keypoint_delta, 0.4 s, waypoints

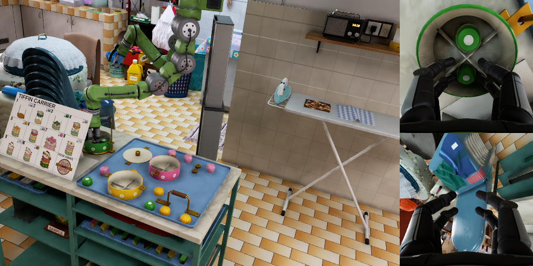R -472 686 2176, -52 85 8, 40 33 -86, 35, tips 18 -26 147, 18 25 146, -18 25 146, -18 -26 146. L -440 900 1549, -4 100 -2, 39 0 -92, 41, tips 19 29 147, 18 -28 147, -18 -28 146, -18 28 146. Base. Camera 1761, 5 46 89, 99 -11 0

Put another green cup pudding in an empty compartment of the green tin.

R500500500498498503502501496t500500500i500500500m500500500r500500500 L501351496500501493500501507t500504500i500497500m500496500r500505500 B500500500
